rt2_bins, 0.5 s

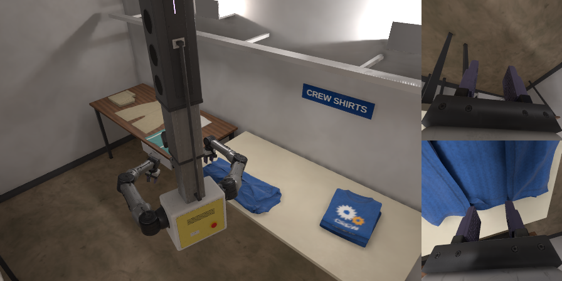R 624 -400 73, -4 16 -99, -16 97 17, 44. L 657 52 66, 18 16 -97, 70 67 24, 44. Base. Camera -1106 402 1529, 75 -36 -55, -47 -88 -7

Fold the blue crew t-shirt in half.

0 132 114 150 107 125 98 127 128 128 128 128 128 128 136 128 128 128
